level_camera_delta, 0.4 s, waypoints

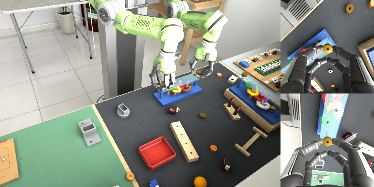R 121 586 673, -4 100 -4, 67 0 -74, 20, tips 19 -17 147, 18 19 146, -18 8 143, -18 -8 143. L 315 588 771, -1 100 -5, 99 0 -13, 19, tips 18 18 147, 18 -17 146, -18 -6 142, -18 6 142. Base. Camera 688, 4 69 73, 100 -6 0

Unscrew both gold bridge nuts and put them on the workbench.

R515500495500392500484t500506498i500492498m500501500r500498501 L515500506500391500485t501488496i499513495m500502499r500498499 B500501500
